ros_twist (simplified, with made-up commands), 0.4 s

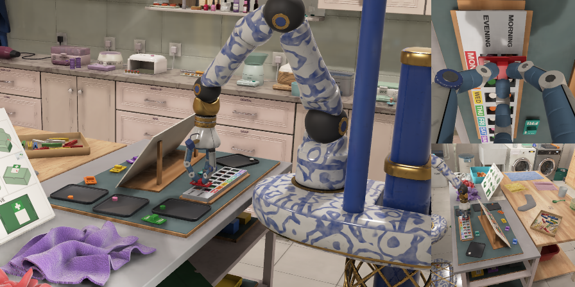R 376 84 61, 2 2 -100, 87 -50 1, 9, tips 0 -14 146, 11 6 146, -10 5 145. Base. Camera -315 1576 608, 39 -88 -26, -91 -41 4

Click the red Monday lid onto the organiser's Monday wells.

twist: {linear: {x: -0.003, y: 0.001, z: -0.005}, angular: {x: 0.00, y: 0.00, z: 0.00}}
gripper: {position: 0.000}
thumb: {thumb_x: 0.000, thumb_y: -0.006, thumb_z: 0.005}
index: {index_x: 0.009, index_y: 0.003, index_z: 0.009}
middle: {middle_x: -0.010, middle_y: 0.006, middle_z: 0.009}
cmd_vel: {linear: {x: 0.000, y: 0.000}, angular: {z: 0.000}}
